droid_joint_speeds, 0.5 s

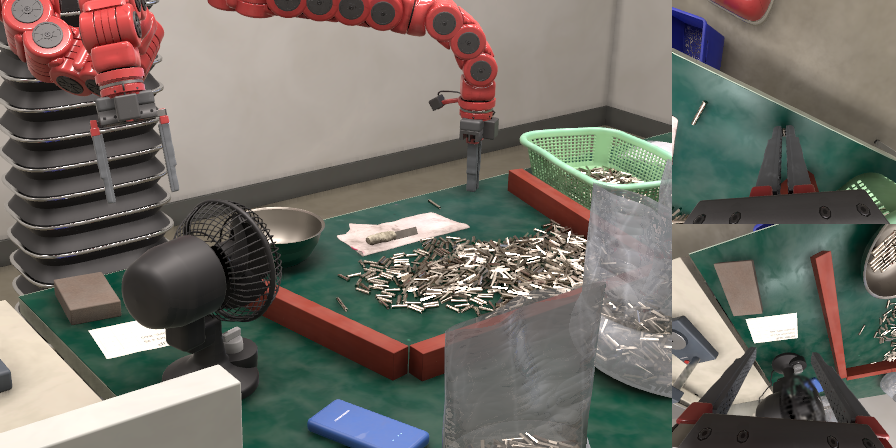R joints 22 14 -32 26 -62 -40 -13, 650 -221 190, 38 -3 -92, 32 94 10, 80. L joints -1 27 27 -2 8 -26 -23, 533 525 12, 0 0 -100, -53 85 0, 6. Torso joints 648. Camera 2052 -864 752, -76 53 -37, 57 82 1

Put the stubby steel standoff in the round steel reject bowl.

[0.00, 0.00, 0.00, 0.00, 0.00, 0.00, 0.00, 0.00, 0.01, -0.15, -0.01, 0.17, 0.34, -0.14, 0.13, 1.00, 0.002]
